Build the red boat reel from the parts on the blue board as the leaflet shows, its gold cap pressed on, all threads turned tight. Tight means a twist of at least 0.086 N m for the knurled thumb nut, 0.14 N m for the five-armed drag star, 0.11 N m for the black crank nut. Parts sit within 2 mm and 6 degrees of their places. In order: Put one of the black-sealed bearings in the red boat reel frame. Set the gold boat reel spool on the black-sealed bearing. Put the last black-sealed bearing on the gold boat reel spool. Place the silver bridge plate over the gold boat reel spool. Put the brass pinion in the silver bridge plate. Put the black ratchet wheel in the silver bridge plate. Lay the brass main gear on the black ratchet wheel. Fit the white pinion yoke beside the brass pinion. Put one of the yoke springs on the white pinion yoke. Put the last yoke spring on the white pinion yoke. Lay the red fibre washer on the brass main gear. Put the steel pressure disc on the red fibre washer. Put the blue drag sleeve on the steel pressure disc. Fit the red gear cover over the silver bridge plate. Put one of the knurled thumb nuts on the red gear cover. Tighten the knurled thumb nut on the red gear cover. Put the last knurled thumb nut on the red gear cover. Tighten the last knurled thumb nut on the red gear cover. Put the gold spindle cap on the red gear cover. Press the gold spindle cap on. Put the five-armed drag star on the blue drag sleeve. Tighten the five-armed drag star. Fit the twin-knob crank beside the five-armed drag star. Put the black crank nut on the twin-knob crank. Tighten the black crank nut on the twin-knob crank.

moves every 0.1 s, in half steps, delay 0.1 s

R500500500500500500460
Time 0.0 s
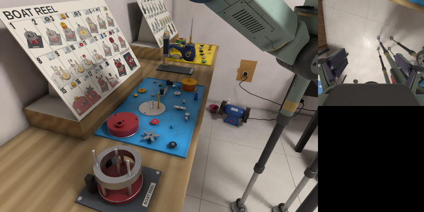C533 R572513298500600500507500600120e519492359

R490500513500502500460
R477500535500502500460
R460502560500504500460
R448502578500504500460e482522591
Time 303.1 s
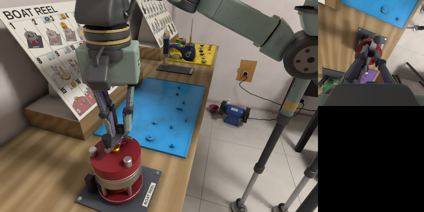C533 R480555322500600500600500491016e518502403

R500500500500612500500e497506501
R500500500500610500500e496508500
R500500500500610500500e500500500
R500500500500610500500e498502499
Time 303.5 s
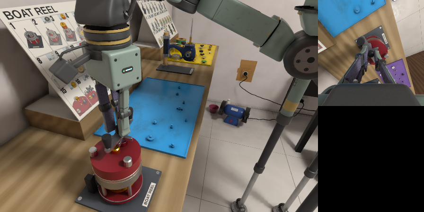C533 R480555322500600500561500421016e517504404

R500500500500610500500
R500500500500610500500e500500500
R500500500500610500500e498506499
R500500500500610500500
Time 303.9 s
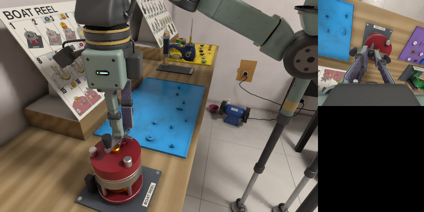C533 R480555322500600500483500402016e517503404

R500500500500610500500e498502499
R500500500500612500500
R500500500500612500500e505486499
R500500500500610500500
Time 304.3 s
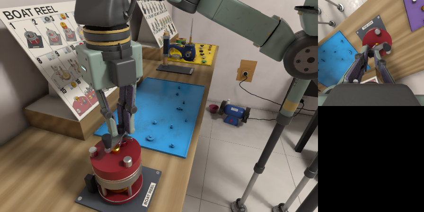C533 R479555322500600500411500455016e518501403

R500500500500602500500e506484497
R500500500500564500500
R500500500500524500500
hold
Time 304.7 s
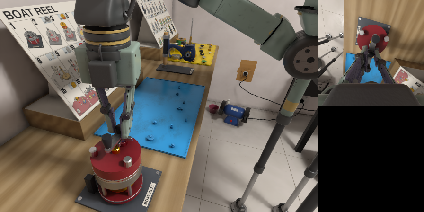C533 R479555322500600500401500511016e519499403

hold
R500500500500500500510
R500500500500500500506
hold
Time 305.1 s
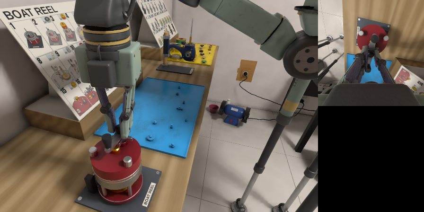C533 R479555322500600500401500513017e519499403

hold
R500500500500492500500
R500500500500454500500
R500500500500414500500
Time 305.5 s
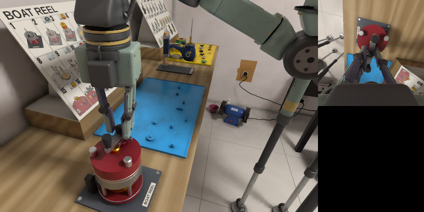C533 R479555322500600500401500511022e519499403

R500500500500394500500e485536503
R500500500500392500500
R501500498500392500500
R501500498500390500500
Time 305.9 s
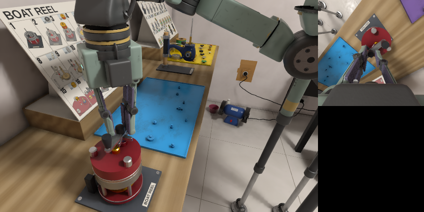C533 R479555322500600500417500444022e516505404

R500500500500392500500
R500500500500390500500
R502500501500392500500
R502500501502392501500
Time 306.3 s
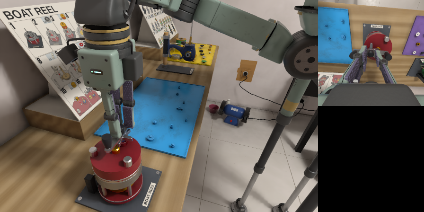C533 R479555322500600500484500401022e514511404

R500500500502390501500e499500497
R500502500500390500500
R500500500500390500500
R500500500500392500500e502494501
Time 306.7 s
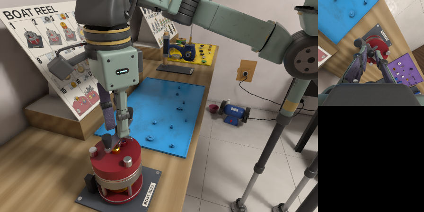C533 R480555322500600500561500421022e514513403

R500500500500390500500
R502498501500390500500
R500502500500392500500e500500500
R498500499500392500500e504486500
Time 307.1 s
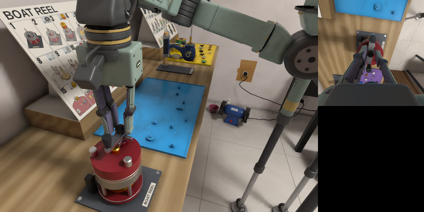C533 R480555322500600500599500490022e513514403

R499498502500390500500
R499500502500390500500e497510498
R500502500500390500500e503490499
R500500500500390500500
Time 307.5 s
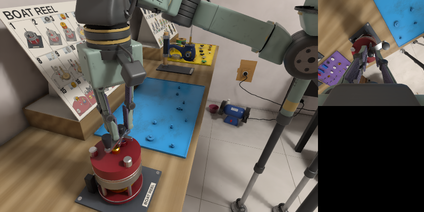C533 R480555322500600500576500565022e514514404

R500498500500390500500
R498500499500392500500e501494498
R498500499500394500500
R500498500502396501500
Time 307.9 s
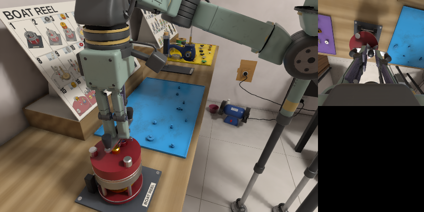C533 R479555322500600500505500600022e514513403

R500502500500428500500
R500502500500462500500
R500500500500484500500
R500500500
